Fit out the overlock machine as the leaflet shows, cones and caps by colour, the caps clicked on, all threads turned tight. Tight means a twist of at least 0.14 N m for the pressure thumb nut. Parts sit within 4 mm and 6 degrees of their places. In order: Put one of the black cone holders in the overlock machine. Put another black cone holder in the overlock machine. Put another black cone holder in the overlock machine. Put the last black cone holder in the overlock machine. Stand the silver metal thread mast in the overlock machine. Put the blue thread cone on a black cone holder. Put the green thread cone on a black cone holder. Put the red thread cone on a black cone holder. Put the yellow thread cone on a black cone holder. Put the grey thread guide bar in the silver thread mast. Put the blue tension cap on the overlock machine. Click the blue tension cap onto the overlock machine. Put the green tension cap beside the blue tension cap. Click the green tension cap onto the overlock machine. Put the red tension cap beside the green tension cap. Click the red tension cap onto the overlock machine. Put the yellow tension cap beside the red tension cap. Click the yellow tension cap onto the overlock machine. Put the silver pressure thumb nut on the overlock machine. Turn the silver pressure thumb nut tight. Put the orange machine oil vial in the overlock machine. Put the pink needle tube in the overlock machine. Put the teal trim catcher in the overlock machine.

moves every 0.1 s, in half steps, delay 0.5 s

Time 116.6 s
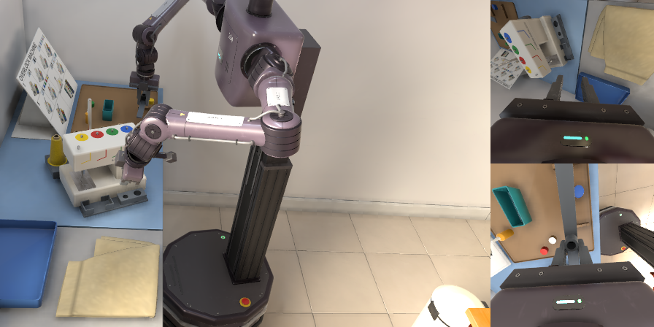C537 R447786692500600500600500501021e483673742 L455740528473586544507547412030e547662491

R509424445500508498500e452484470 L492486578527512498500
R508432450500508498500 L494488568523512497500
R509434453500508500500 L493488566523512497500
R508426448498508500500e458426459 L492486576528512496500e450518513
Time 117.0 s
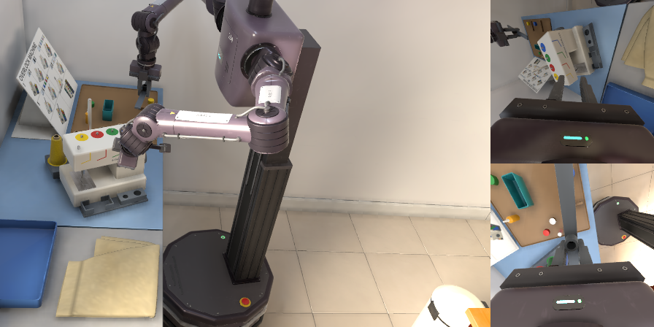C537 R448764677500600500600500491021e478672739 L451736551481570568495569428030e536662492

R509422447500510500500e461420456 L492484584530514495500e441524517
R509430453500508500500e469432456 L490484586530516493500e437532522
R507446463500506500500e482444465 L490484586530516493500
R505462472498504500500e490458473 L491484588529514492500
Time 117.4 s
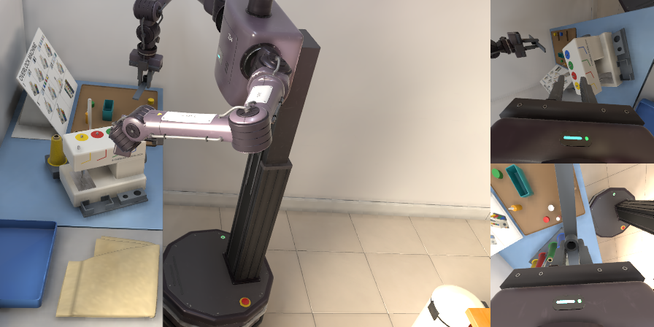C537 R449750666500600500599500485021e470669735 L449734566490557581491581442030e530664493

R504476484498502500500e494474480 L491482588529514490500
R503488495500502500500 L490482586529514490500
L491484580527514490500
L493486566523512491500
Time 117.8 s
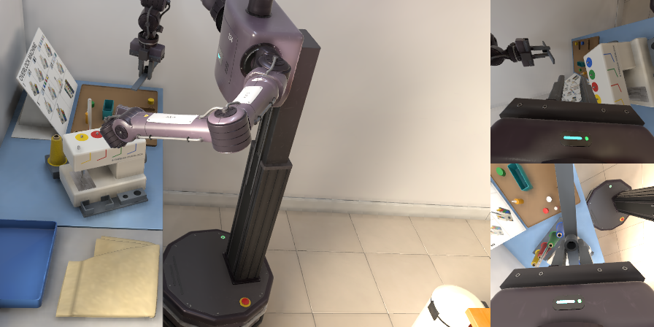C537 R451734655500600500598501479021e463653726 L447731584502538592490592462030e518669497

L496490550518508492500
L498492534512506495500
L501494521507504497500
L502496509504502499500
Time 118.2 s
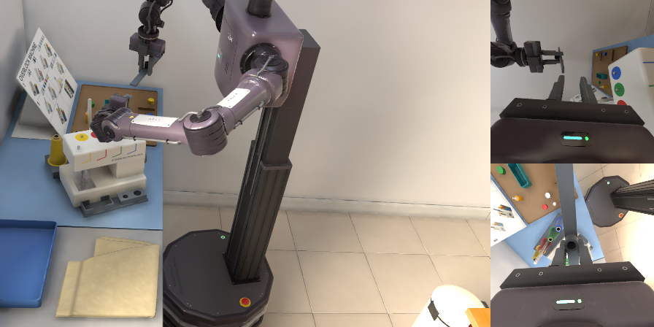C537 R451728651500600500597500476021e461646722 L444727606516514598495599487030e502683508

hold
hold
R502498499
hold
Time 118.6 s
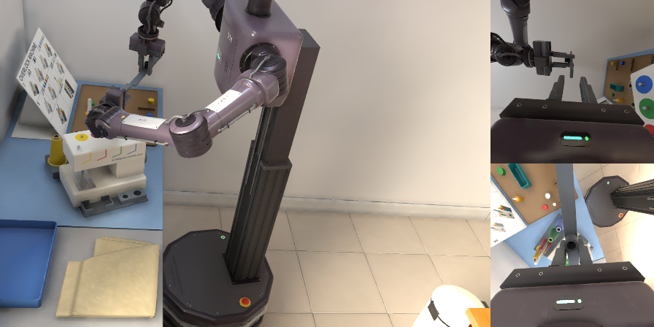C537 R451728651500600500597500476021e461646722 L443725615523502597500600498030e498688513

hold
L505498497
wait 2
L510500527500498500500
L518502556
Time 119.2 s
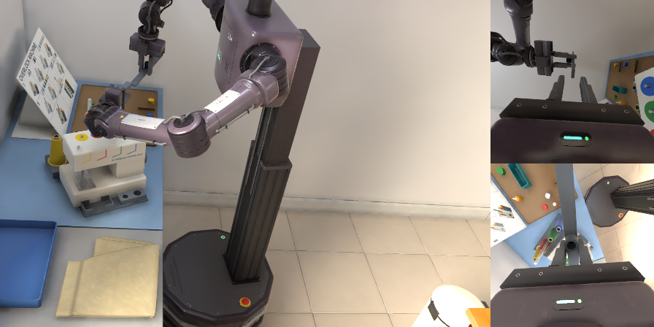C537 R451728651500600500597500476021e461646722 L443725617524500597500600500030e497690514

L522500565500498502500
L517500558
L513498542500500500500
L508498527e487500513
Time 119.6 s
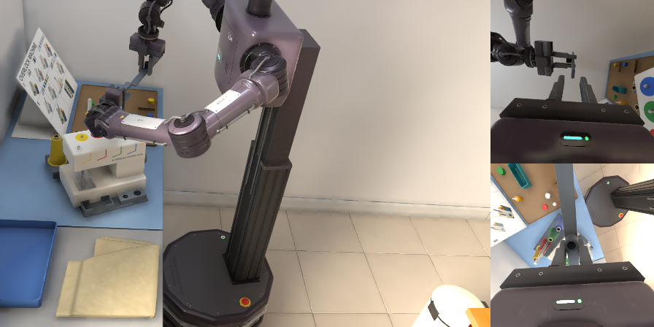C537 R451728651500600500597500476021e461646722 L443725618523500597500600500030e497690514

L505498514
hold
hold
L505498497500500500470
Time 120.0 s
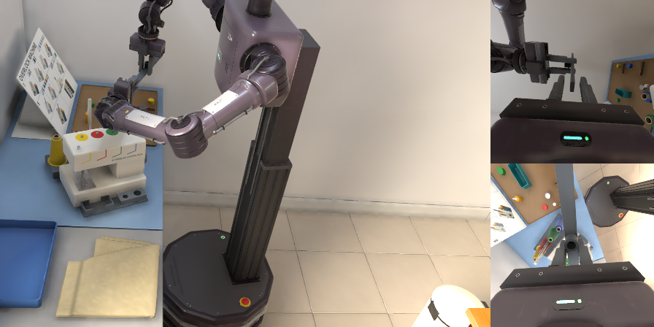C537 R451728651500600500597500476021e461646722 L447725630522500597499600500030e496693517

hold
hold
hold
hold
hold
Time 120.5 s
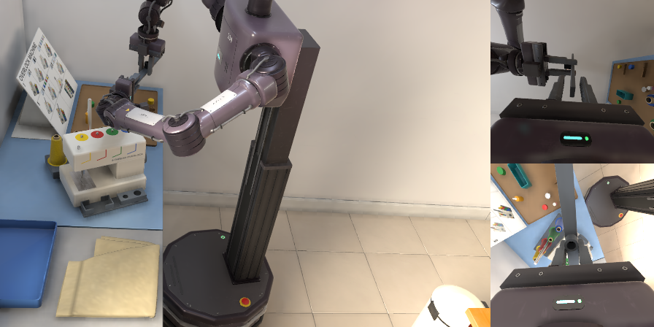C537 R451728651500600500597500476021e461647722 L447725633522500597500600500030e494693519

hold
hold
R504498499500500500540
R504498499500500500540
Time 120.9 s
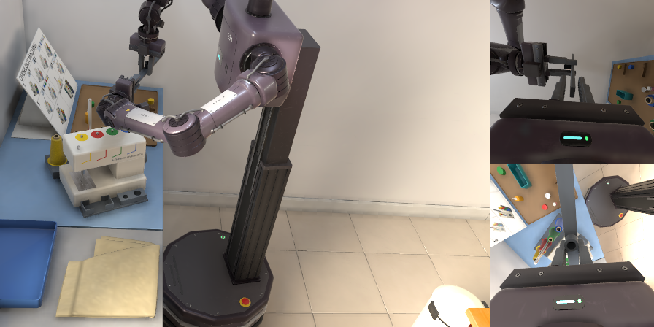C537 R451728651500600500597500476021e461647722 L447725633523500597500600500016e494693519

R502500499500500500540
R502500499500500500540
R502498499500500500540
R504498499500500500531
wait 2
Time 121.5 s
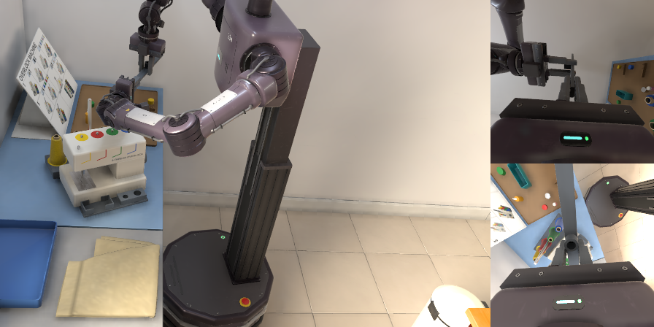C537 R451728651500600500597500476021e461647722 L447725633523500597500600500007e494693519

hold
hold
L502500499503500507500
L502500499510500544500
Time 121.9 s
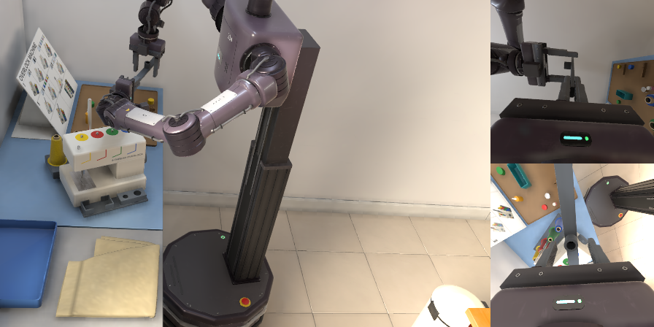C537 R451728651500600500597500476061e461647722 L447725633523500597500600500007e494693519

L504498501518500580500
L504496501520500597500
L502498499522500600500
L502498499522500600500e484476508
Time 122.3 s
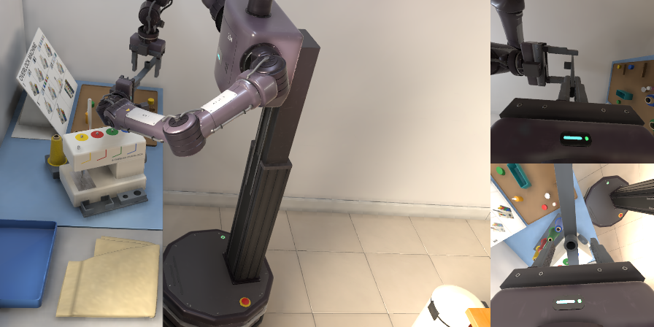C537 R451728651500600500597500476070e461647722 L447725633523500597499600500007e494693519

L502498499522500600500
L504498499524502600500
L504500499524502600500
L502498499522500600500
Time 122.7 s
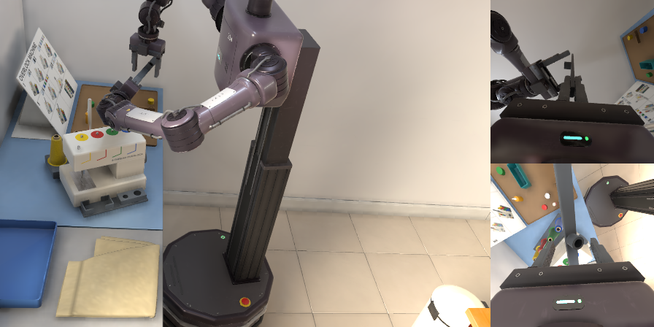C537 R451728651500600500597500476070e461647722 L447725633522501597443581513007e493690519

R502498499 L502498499522500600500e484480515
L504498499524500600500
L502498499524500600500
L502498499522500600500e483482519
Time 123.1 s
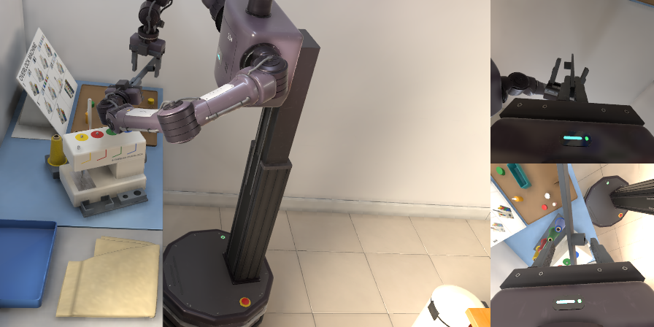C537 R451728651500600500597500476070e461647722 L447725633523500597404516523007e490684520

L504498499522500600500
L504498501524500600500e493500511
L502498500521502593500
L502498499513500557500e500506502
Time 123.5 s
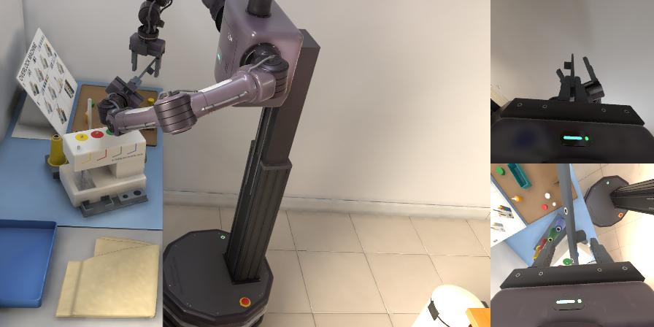C537 R451728651500600500597500476070e461647722 L447725633523500597421442519007e487680523

L502498499506500520500
hold
hold
hold
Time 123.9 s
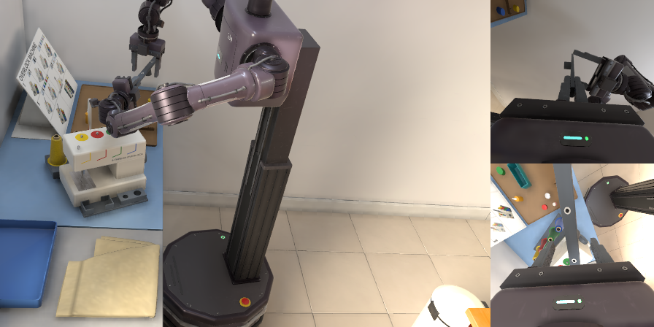C537 R451728651500600500597500476070e461647722 L447725633522501597484401504007e484676526

L504498499
hold
L505498497
hold
L504498499
hold
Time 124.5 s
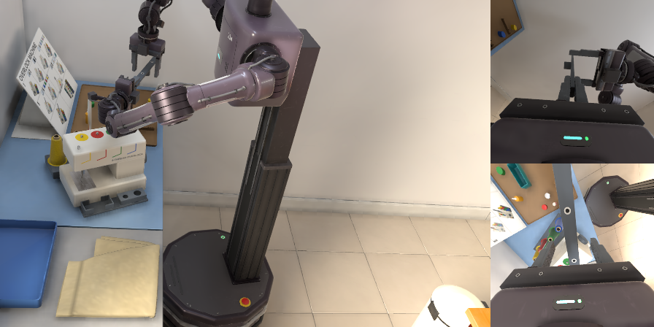C537 R451728651500600500597500476070e461646722 L447725633523501597501400500007e484676526

hold
R509498513498496501470e515500516
R513500524496494501460e528500527
R510500519498496500460
R505498505500498500460
R502498499500500500500
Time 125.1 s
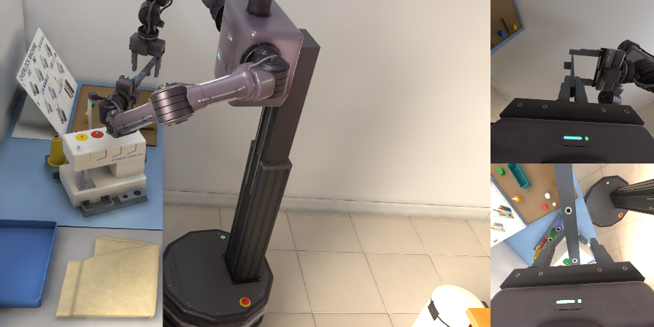C537 R451728651500600500597500476070e461646722 L447725633523501597500400501007e484676526

R501498496500500500460
R503498497500500500460
hold
hold
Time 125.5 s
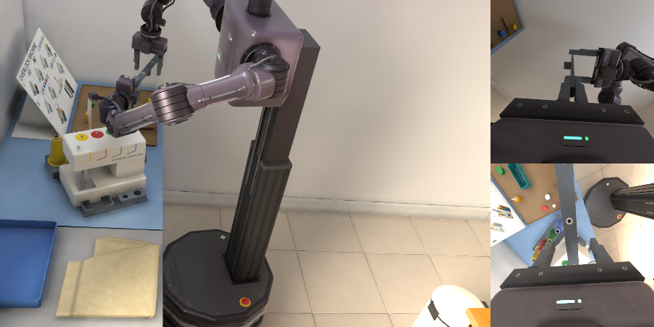C537 R453729655500600498598500479062e465647727 L448725633523501597501400501007e484676526

L504498499500500500525
L502498499
hold
hold
